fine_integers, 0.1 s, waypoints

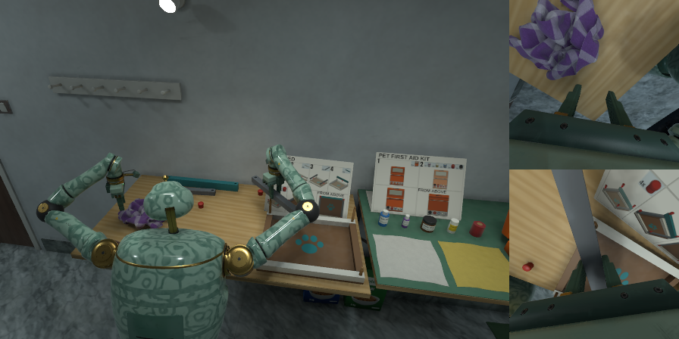R 556 -362 990, 0 -1 -100, 61 -80 0, 29. L 450 320 977, -1 0 -100, -94 -34 1, 46. Base. Camera -654 -341 1834, 86 5 -51, 6 -100 0
55610,-36211,98973,29716,10010,-80,2923,45049,31959,97715,25689,-18007,-157,4633,0,0,0

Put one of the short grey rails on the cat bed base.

55642,-36241,98987,29673,10181,-132,8,45067,31926,97718,25691,-18008,-159,4633,109,-209,-131
